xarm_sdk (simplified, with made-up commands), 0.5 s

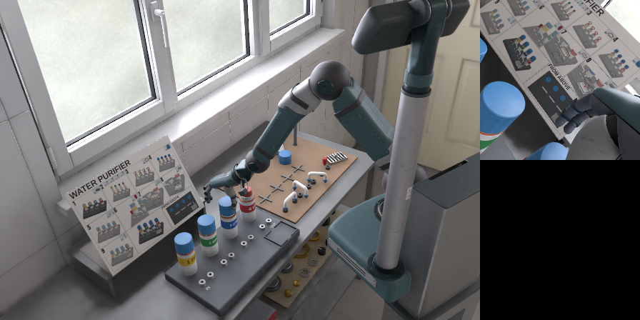R 505 335 180, 10 7 -99, 81 58 12, 75, tips 14 -2 124, 21 88 126, 4 88 126. Base. Camera -571 822 1166, 72 -39 -57, -51 -86 -6
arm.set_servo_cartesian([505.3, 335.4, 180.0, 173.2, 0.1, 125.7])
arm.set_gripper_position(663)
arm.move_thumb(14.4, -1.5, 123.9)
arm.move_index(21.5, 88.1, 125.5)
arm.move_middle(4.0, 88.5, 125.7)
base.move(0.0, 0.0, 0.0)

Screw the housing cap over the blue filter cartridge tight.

arm.set_servo_cartesian([553.8, 358.7, 179.7, 173.0, 0.0, 124.7])
arm.set_gripper_position(556)
arm.move_thumb(13.9, 10.9, 124.1)
arm.move_index(21.4, 89.0, 125.5)
arm.move_middle(4.1, 89.1, 125.6)
base.move(0.1, 0.0, 0.0)
